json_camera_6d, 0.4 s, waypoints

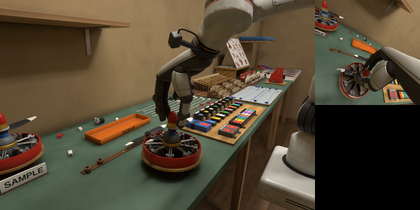R 42 34 555, -1 95 30, -54 -26 80, 43, tips 21 34 177, 33 99 178, 9 99 178, -14 57 94, -31 56 85. Base. Camera 334, 1 -96 -29
{"arm": {"position": [0.042, 0.034, 0.555], "rotation": [-0.844, 0.155, -0.513, -0.536, -0.258, 0.804], "gripper": 0.043, "thumb": [0.021, 0.034, 0.177], "index": [0.033, 0.099, 0.178], "middle": [0.009, 0.099, 0.178], "ring": [-0.014, 0.057, 0.094], "little": [-0.031, 0.056, 0.085]}, "base": [0.000, 0.000, 0.000]}

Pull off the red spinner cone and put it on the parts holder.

{"arm": {"position": [0.042, 0.033, 0.556], "rotation": [-0.844, 0.152, -0.514, -0.536, -0.256, 0.804], "gripper": 0.032, "thumb": [0.021, 0.039, 0.177], "index": [0.033, 0.092, 0.178], "middle": [0.009, 0.093, 0.178], "ring": [-0.014, 0.057, 0.093], "little": [-0.030, 0.056, 0.085]}, "base": [0.000, 0.000, 0.000]}
